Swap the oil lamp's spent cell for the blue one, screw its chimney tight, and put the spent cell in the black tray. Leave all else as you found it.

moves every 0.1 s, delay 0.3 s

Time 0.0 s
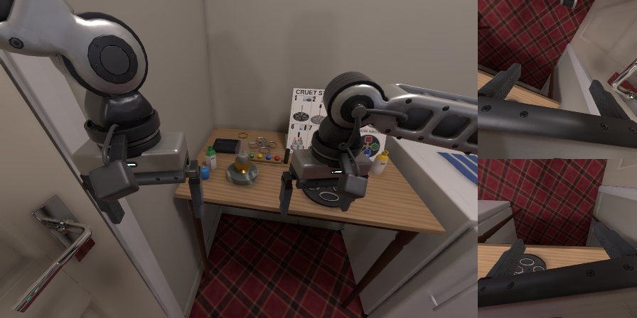C537 R538580314500600500400500492110e606535292 L471565300500600500400500492110e433469254

hold
B500500498
B501500492
B502500484
B503500476
B504500468
R501500500 B505500460
L501500500 B506500453
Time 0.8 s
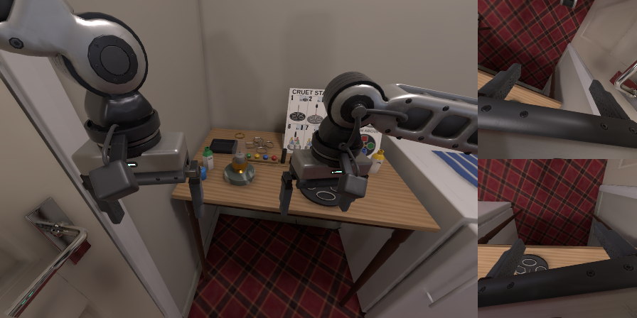C537 R538580314500600500400500492110e607535291 L471565299500600500400500492110e433469255

B507500447
B507499441
B508499436
R501500499 B509499431
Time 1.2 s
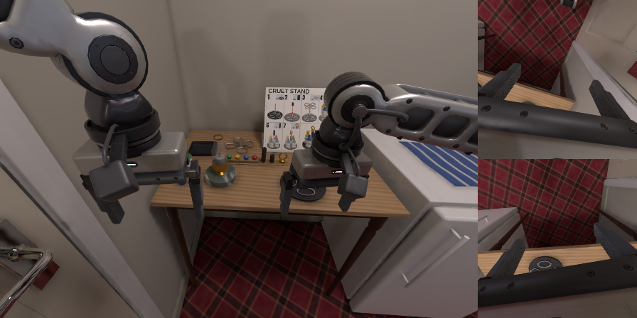C537 R538580314500600500400500492110e606535292 L471565299500600500400500492110e433469254

B509500427
L500500501 B509500423
B509499421
B510499419
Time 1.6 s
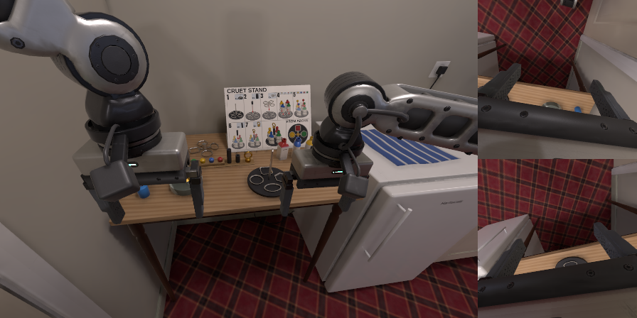C537 R539580314500600500400500492110e607535292 L471565299500600500400500492110e433469254

L501500500 B510499418
B510499418
B510499419
B510500420
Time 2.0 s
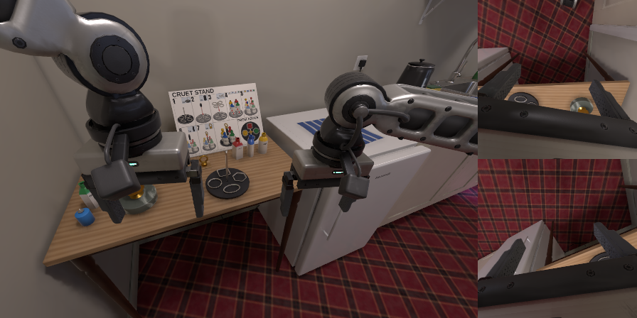C537 R539580314500600500400500492110e609535289 L471565300500600500400500492110e434469257

B510500422
B509499425
B509499429
B508499434
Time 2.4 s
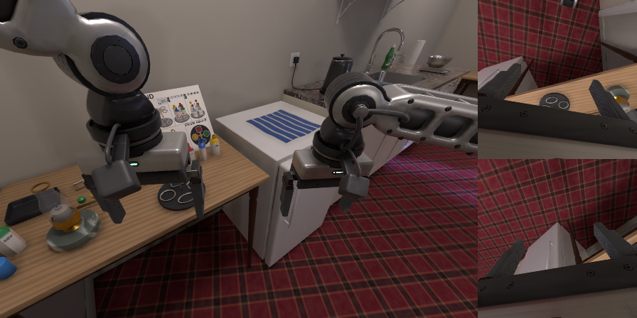C537 R539580314500600500400500492110e609535289 L471565300500600500400500492110e434469256

B508500439
B507500444
L499500500 B506500450
B505500457
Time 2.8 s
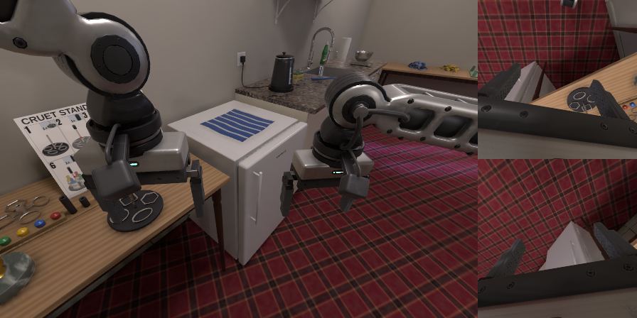C537 R539580314500600500400500492110e608535290 L471565300500600500400500492110e434469256

R499500500 B504500465
B504500472
B503500480
B501500488
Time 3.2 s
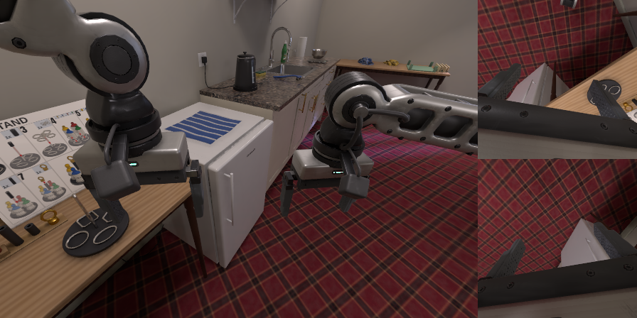C537 R538580314500600500400500492110e607535291 L471565300500600500400500492110e433469255

R499500500 L499500499 B500500496
B501500504
B503500511
R500500501 B505500518
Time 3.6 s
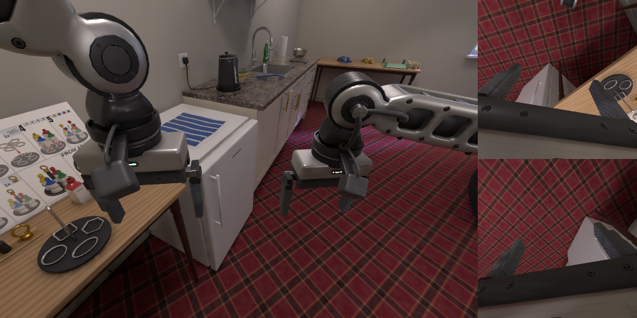C537 R538580314500600500400500492110e606535292 L471565300500600500400500492110e433469254

B508500525
B510500532
B511500538
B512500545
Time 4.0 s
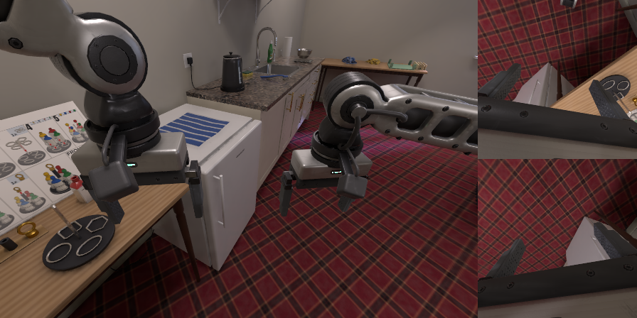C537 R538580314500600500400500492110e606535292 L471565300500600500400500492110e433469254

R499500500 B514501551
L499500500 B516501556
B517501561
B518501566
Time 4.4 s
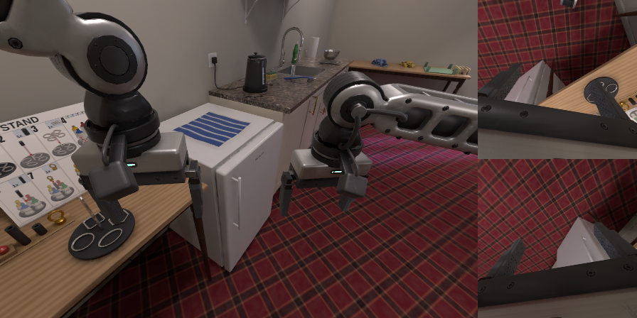C537 R538580314500600500400500492110e606535292 L471565299500600500400500492110e433469254

B520501570
B521501574
B522502577
R499500500 B522502579
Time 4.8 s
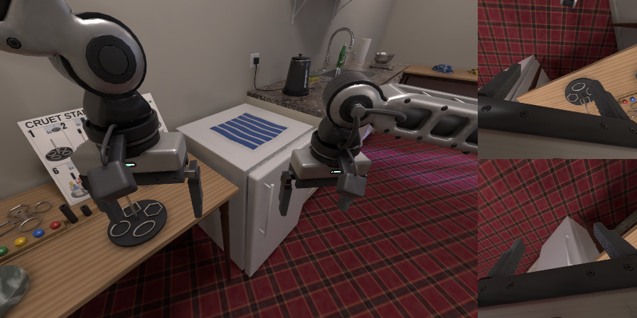C537 R538580314500600500400500492110e604535297 L471565299500600500400500492110e432469253

B523502581
B523502583
B523502583
B523502583
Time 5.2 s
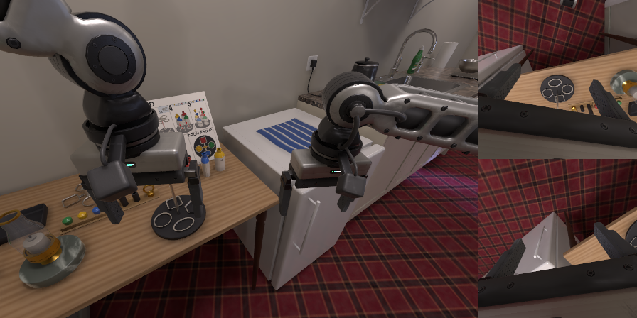C537 R538580314500600500400500492110e603535297 L471565299500600500400500492110e432469253

B523501582
B523501581
B522502580
B522502577
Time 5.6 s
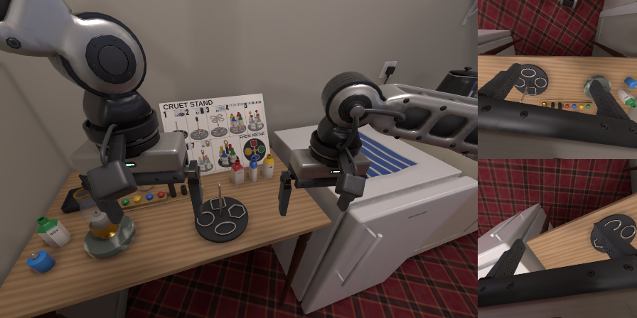C537 R538580314500600500400500492110e603535297 L471565299500600500400500492110e432469253

B521502574
B520501571
B518501566
B517501561
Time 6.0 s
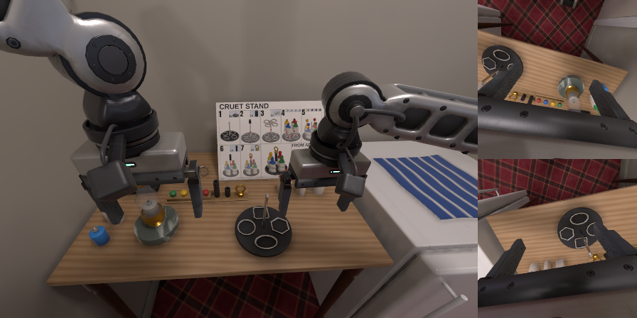C537 R538580314500600500400500492110e606535292 L471565299500600500400500492110e433469254

B516501557
R501500500 B514501551
B512500545
B511500539
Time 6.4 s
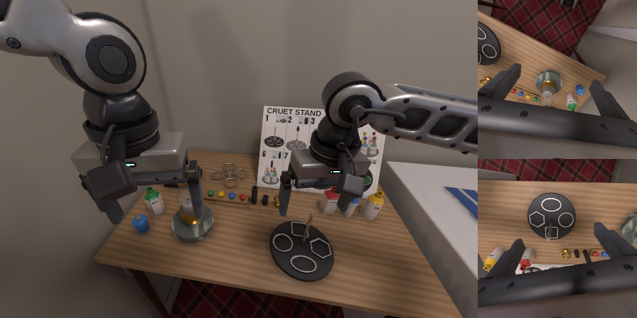C537 R538580314500600500400500492110e606535293 L471565299500600500400500492110e433469254

B509500533
B507500525
B505500518
B504500511
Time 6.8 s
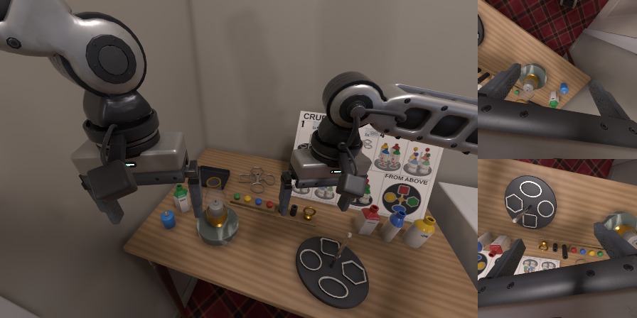C537 R538580314500600500400500492110e605535294 L471565299500600500400500492110e432469253

R501500499 L501500500 B502500505
hold
hold
hold
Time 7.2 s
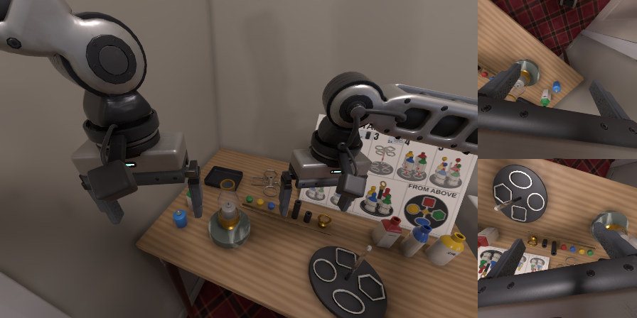C537 R538580314500600500400500492110e606535292 L471565299500600500400500492110e433469254

hold
L510504508500505500475e499507516
L521507517500511500500e498515532
L527510525500515500500e498522542
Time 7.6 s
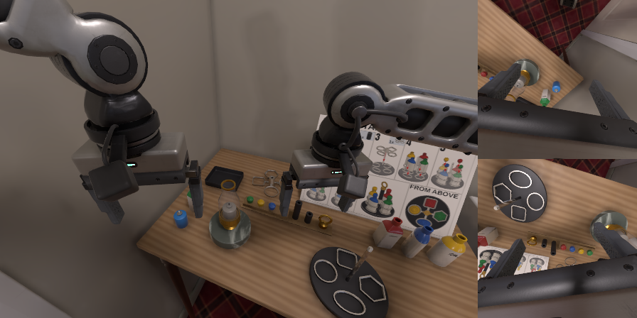C537 R538580314500600500400500492110e606535292 L471565299500600500400500492110e433469254

L528511528500517500500e499528545
L526512530500517500500e501532544
L523512532500517500500e503534540
L521513534500517499500e504536536
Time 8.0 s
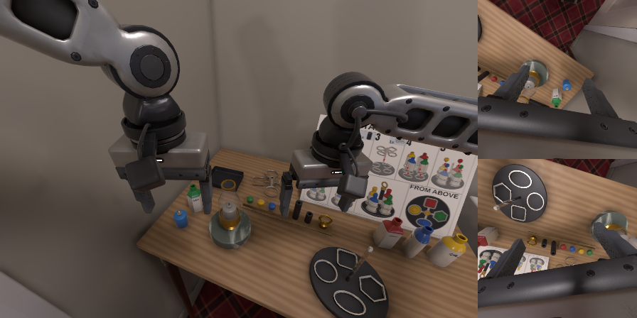C537 R538580314500600500400500492110e606535292 L480568307500600500400500509085e432478270

L518513536500517499500e509534531
L515512538501517500500
L513511537501516500500
L509510532500514500500
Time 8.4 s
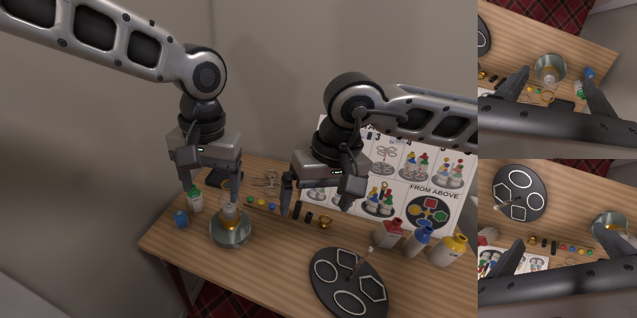C537 R538580314500600500400500492110e606535292 L491574324500600499407500538085e435493287

L505508526500515500500
L502504515501529499500e504512507
L501501505501545499500e497508504
L500499500501553500500e494509504
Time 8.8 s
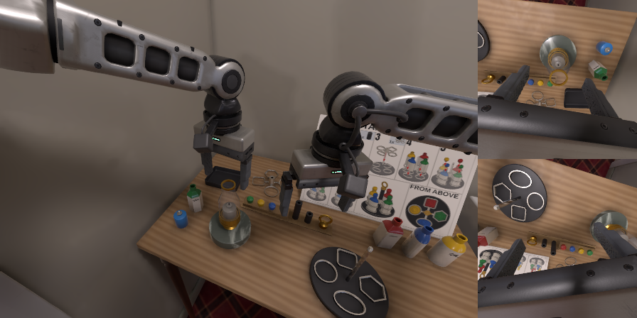C537 R538580314500600500400500492110e606535292 L495578337500600499417500556085e442504294

L500500499500555500500
L500500500500555500500e494509503
L500500501500555500500
L500500500500555500500e496508503
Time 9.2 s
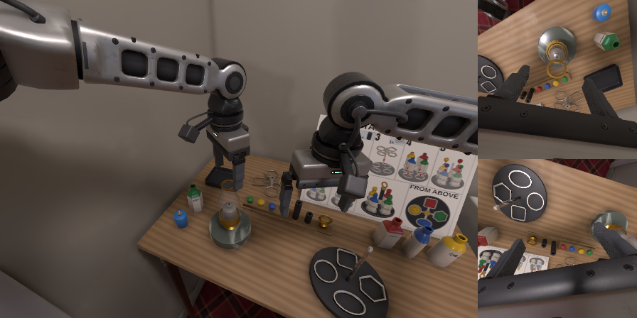C537 R538580314500600500400500492110e606535292 L495579339500600500470500595085e440509296

L500500500500554499500
L500500500500554500500e496507502
L500501500500555500500
L501500500500555500500e497507501
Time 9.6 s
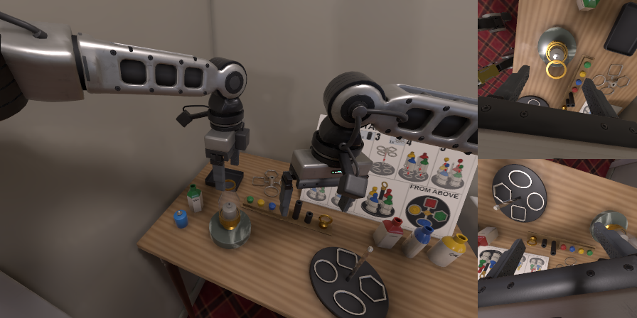C537 R538580314500600500400500492110e606535292 L495579339500600500550500587085e437513297

L500500500500555500500
L500500500500555500500e497506501
L500501500500551500500
L500500500500532500500
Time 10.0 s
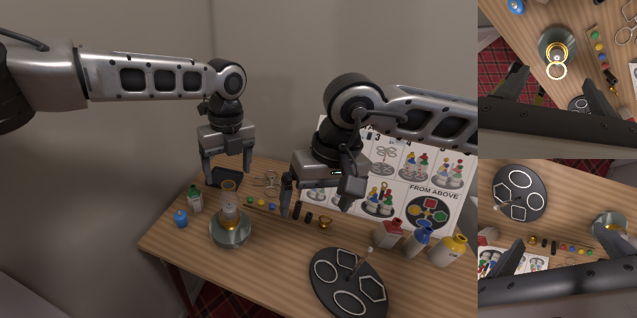C537 R538580314500600500400500492110e606535292 L495579339500600500599500512085e437516298

L500500500500511500500
hold
hold
L499512499
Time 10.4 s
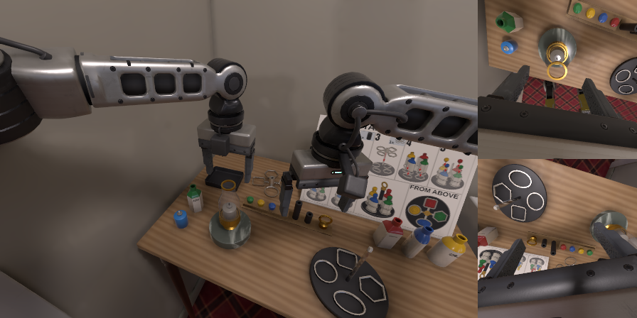C537 R538580314500600500400500492110e606535292 L495579339500600500593500464085e436518299

L499526498500500499500e498508502
L500534499e499513503
L500535500
L500534499
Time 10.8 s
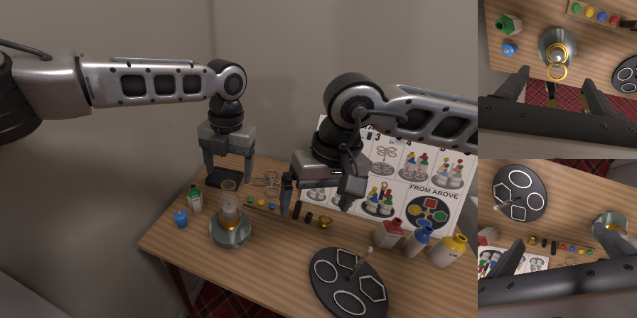C537 R538580314500600500400500492110e606535292 L495583339500600500593500464085e435520299

L500530499
L500524500
L500518500
L500509500
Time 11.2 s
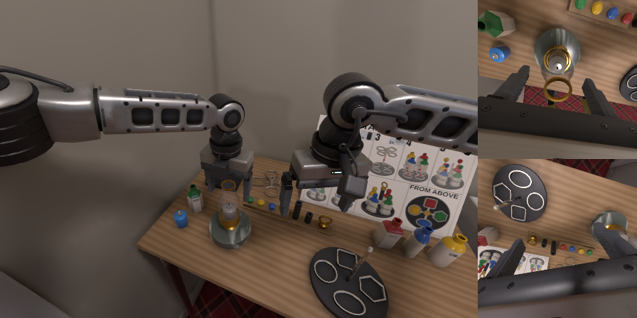C537 R538580314500600500400500492110e606535292 L495599339501600500593499463085e436528301

L500503500
hold
L500500500500500500460
L500499500500500500460
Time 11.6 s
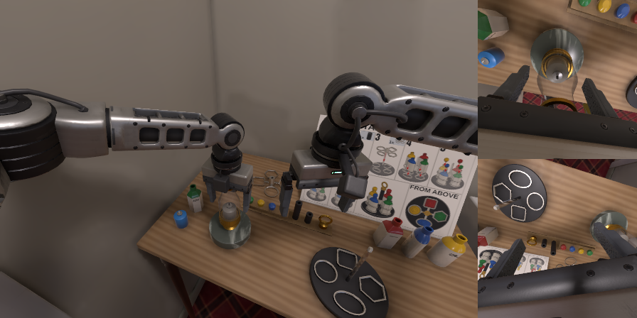C537 R538580314500600500400500492110e606535292 L495604339501600500593499464085e436531301

L500499500500500500460
L500499500500500500490
L500500500500500500490
L500501501500500500490
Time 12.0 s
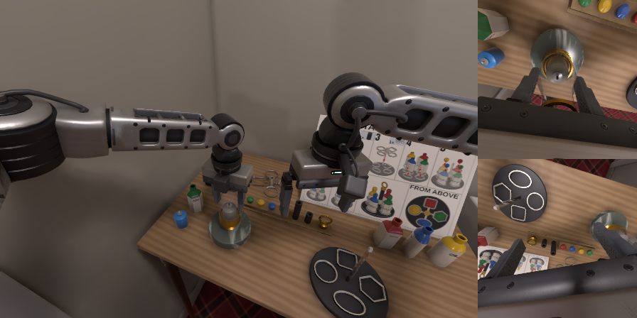C537 R538580314500600500400500492110e606535292 L495604339500600500593499463057e436531301

L500502501500496500500
L500503501500477500500e503496500
L500503500500459500500
L500503500500468500500
L500503501500487500500
hold
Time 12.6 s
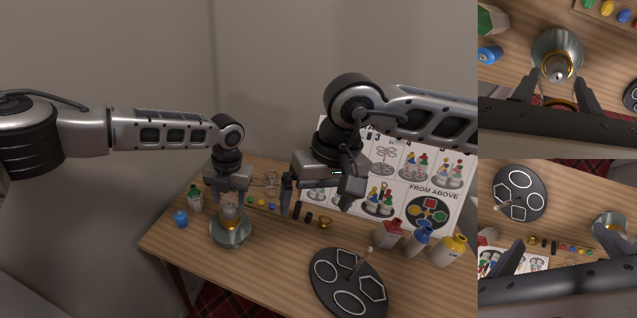C537 R538580314500600500400500492110e606535292 L495604339501600500600499493057e437529301

hold
L500503501500489500500
L500503500500478500500
L500503500500464500500e503495500
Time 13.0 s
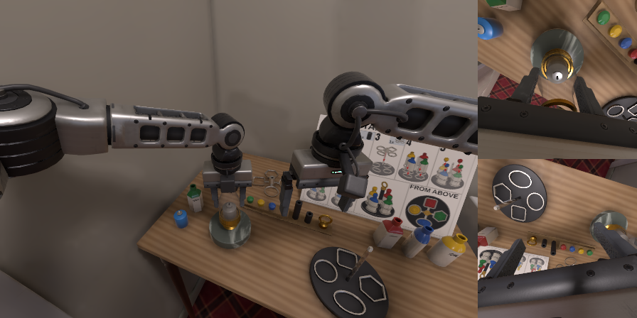C537 R538580314500600500400500492110e606535292 L495604339501600500600499504057e437529301

L500502501500453500500
L500502501500447500500
L500502500500446500500e504495500
L500502500500446500500
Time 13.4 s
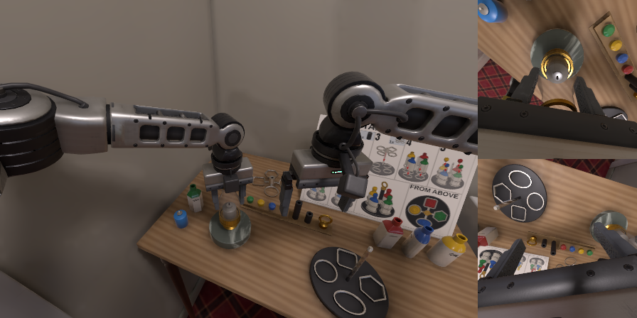C537 R538580314500600500400500492110e606535292 L495604339500600500586499551057e437527301

L500502500499446500500e504493499
L500502500499446500500
L500501500499446500500
L500501500499446500500e504494499
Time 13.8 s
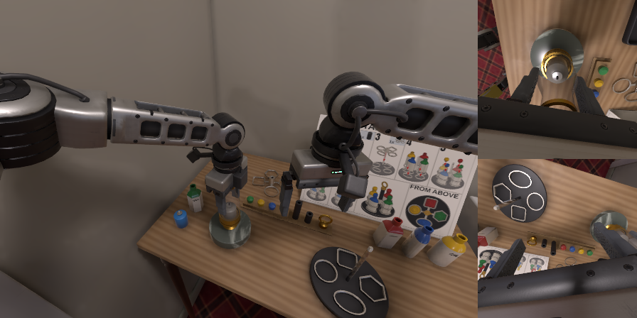C537 R538580314500600500400500492110e606535292 L495604339500600501523499597057e439525301

L500501500499446499500
L500501500500447499500e505492499
L500501500500447499500
L500501500500447499500e506491498
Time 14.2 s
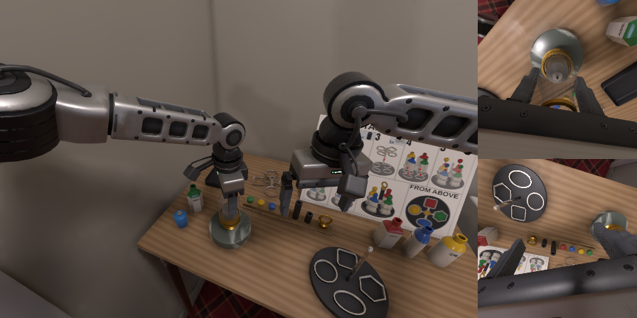C537 R538580314500600500400500492110e606535292 L495604339500600501445499584057e440522301

L500501500500447499500
L500500500500447499500
L500500500500447499500e500498500
L500500500500447499500
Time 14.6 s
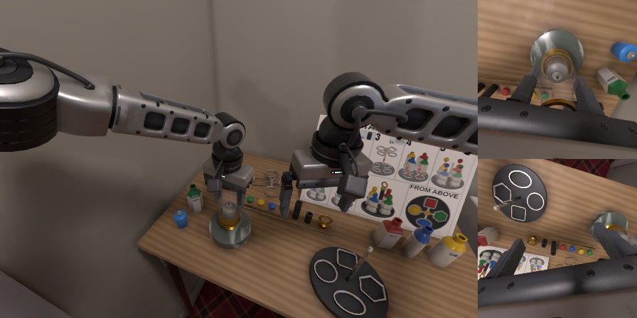C537 R538580314500600500400500492110e606535292 L495603339500600500404499529057e443518300

L500500500500447499500e498500500
L500500500500447499500
L500500500500446499500e496502500
L501499500500446499500
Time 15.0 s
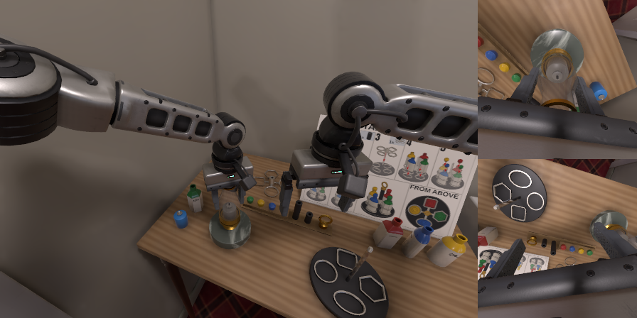C537 R538580314500600500400500492110e606535292 L495604339499600500413499451057e444517299

L501499500501450499500
L501499500501464499500
L500499500501480499511
L500499500501498500500
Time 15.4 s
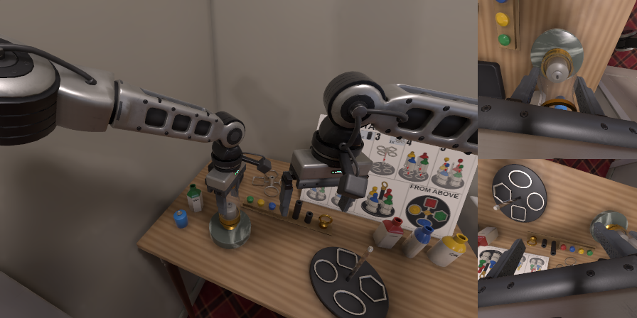C537 R538580314500600500400500492110e606535292 L495603339500600500474500403057e444516299

L500500501501514500500
L500501501500533500500e496504501
L500500500500548500500
L500500499500554500500
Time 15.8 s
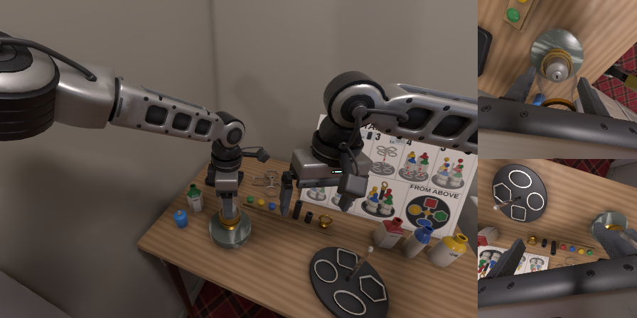C537 R538580314500600500400500492110e606535292 L495603339500600500494500400068e444516299

L500500500500555500500e494507501
L500500500500555500500
L500500500500555500500
L500501500500555500500e495508501
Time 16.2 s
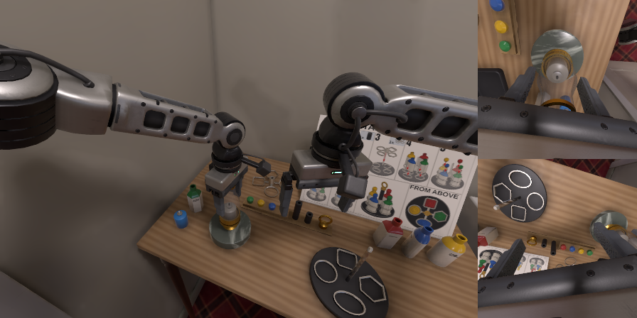C537 R538580314500600500400500492110e606535292 L495603339500600500424500435068e441520300

L500500501500555500500
L500500500500555500500e497506501
L500500500500555500500
L500500500500555500500
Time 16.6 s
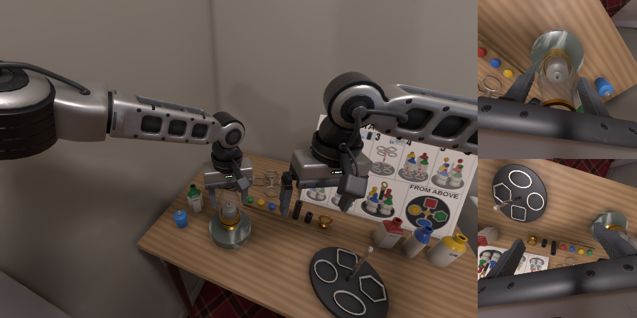C537 R538580314500600500400500492110e606535292 L495603339500600500400500503068e439523301

L500500500500555500500e498506501
L500500500501556500500
L500500500501556500500
L500501500500555500500e498504500
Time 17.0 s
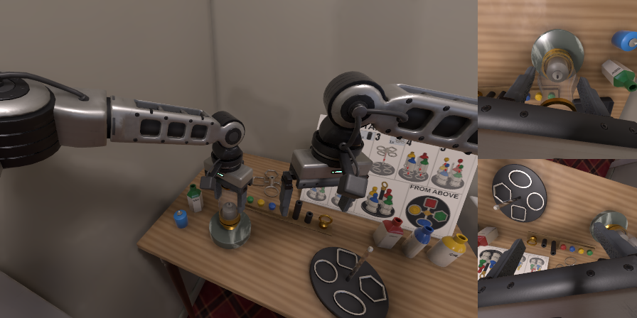C537 R538580314500600500400500492110e606535292 L495603339500600500435501576068e438526301

L500501500500555500500
L500499500500555500500
L500500500500555500500e499503500
L500500500501555500500
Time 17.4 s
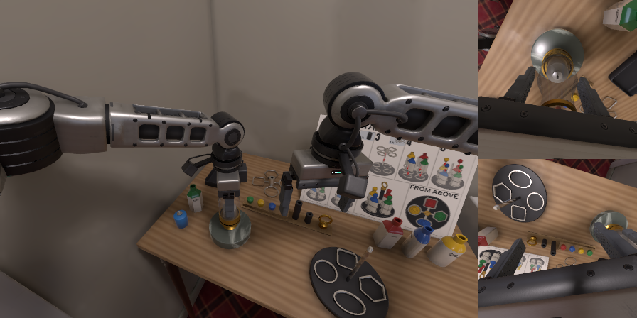C537 R538580314500600500400500492110e606535292 L495603339501600500523500597068e436529301

L500500500501555500500
L500500500500555500500e498505500
L500500500500551500500
L501500500500532500500
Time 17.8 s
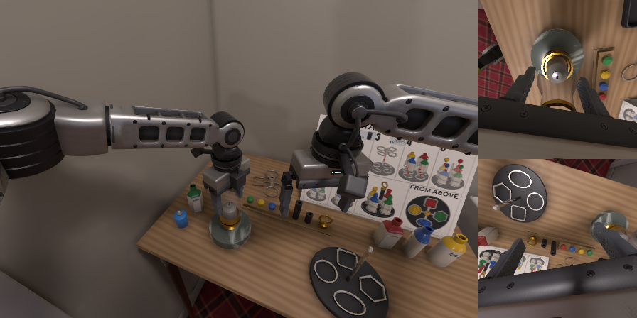C537 R538580314500600500400500492110e606535292 L495603339501600500582499558068e435531301

L500501500500512500500
hold
hold
L500499500500490500460
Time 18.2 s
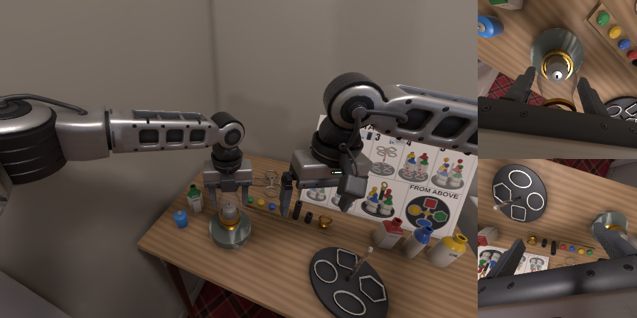C537 R538580314500600500400500492110e606535292 L495604339500600500600500501068e435533301

L500499500500478500460e502494500
L500500500500464500460
L500500500500453500490
L500500500500448500490
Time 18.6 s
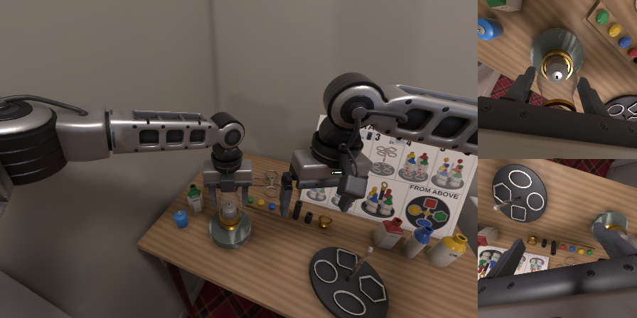C537 R538580314500600500400500492110e606535292 L495603339501600500599499511057e436532301

L500499500500446500490e502495500
L500499500500446500500
L500500500500447500500e504493500
L500499500499447500500
